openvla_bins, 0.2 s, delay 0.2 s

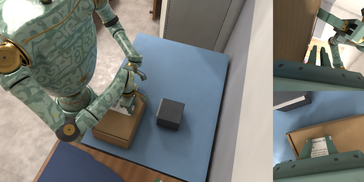R -20 78 1116, 12 60 79, -35 77 -53, 40. L -83 -6 1150, -36 76 -54, 8 -55 -83, 12. Base. Camera 1063, 0 -56 -83

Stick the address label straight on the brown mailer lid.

128 128 128 128 128 128 92 129 126 129 128 128 128 28 128 128 128
